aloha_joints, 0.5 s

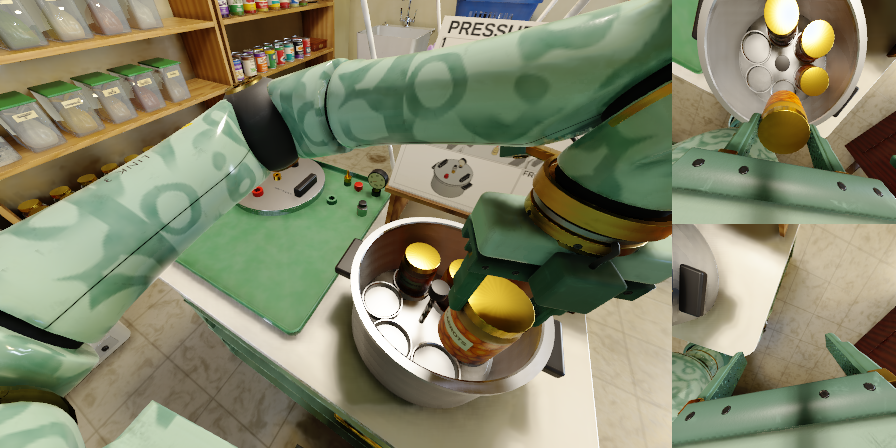R joints 132 85 -101 129 -121 128 -25, 366 -369 200, 0 1 -100, 42 -91 -1, 110. L joints 108 -4 -71 100 -132 136 63, 354 -82 234, 0 0 -100, 13 -99 0, 62. Torso joints 239. Base. Head 21 46. Camera 185 28 474, 65 24 -72, 35 -94 0
[1.879, -0.077, -1.246, 1.742, -2.309, 2.372, 1.094, 0.57, 2.305, 1.483, -1.767, 2.253, -2.120, 2.227, -0.437, 1.00, 0.239, 0.000, 0.000, 0.000, 0.358, 0.799]

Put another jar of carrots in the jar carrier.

[1.658, -0.051, -1.383, 1.834, -2.455, 2.238, 1.191, 0.48, 2.307, 1.484, -1.766, 2.254, -2.120, 2.229, -0.438, 1.00, 0.238, 0.000, 0.000, 0.000, 0.357, 0.799]
